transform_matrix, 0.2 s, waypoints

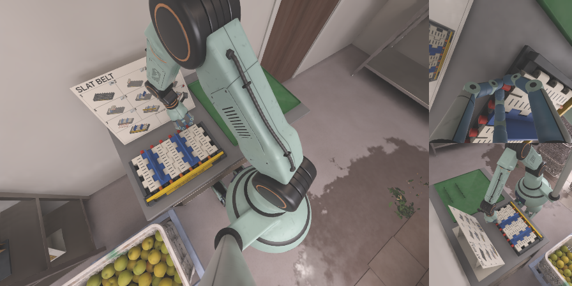R 408 97 838, -19 -12 -97, -98 -3 20, 5, tips 0 -3 144, 13 6 146, -13 6 146. Base. Head -34 68. Camera 21 178 1481, 32 -21 -92, -55 -83 0
matrix: 0.056 -0.979 -0.194 0.408 -0.992 -0.033 -0.122 0.097 0.113 0.200 -0.973 0.838; gripper: 0.005; thumb: 0.000 -0.003 0.144; index: 0.013 0.006 0.146; middle: -0.013 0.006 0.146
base: 0.000 0.000 0.000
head: -0.588 1.181

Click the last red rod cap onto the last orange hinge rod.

matrix: 0.057 -0.979 -0.194 0.401 -0.992 -0.033 -0.122 0.095 0.113 0.200 -0.973 0.838; gripper: 0.000; thumb: 0.000 0.001 0.141; index: -0.002 0.003 0.139; middle: 0.002 0.003 0.139
head: -0.586 1.180
